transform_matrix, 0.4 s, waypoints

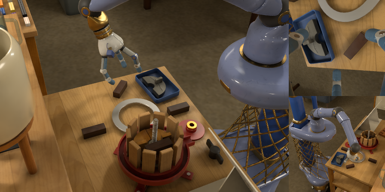R 513 -164 106, -33 32 -89, 62 -63 -46, 100, tips 0 -58 147, 50 29 146, -50 29 146. Base. Camera 851 703 843, -32 -66 -68, -91 41 3
matrix: 0.710 0.624 -0.326 0.513 0.704 -0.634 0.322 -0.164 -0.006 -0.458 -0.889 0.106; gripper: 0.100; thumb: 0.000 -0.058 0.147; index: 0.050 0.029 0.146; middle: -0.050 0.029 0.146
base: 0.000 0.000 0.000

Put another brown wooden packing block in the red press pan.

matrix: 0.710 0.625 -0.325 0.513 0.704 -0.636 0.315 -0.173 -0.010 -0.452 -0.892 0.094; index: 0.051 0.029 0.146
base: 0.000 0.000 -0.001
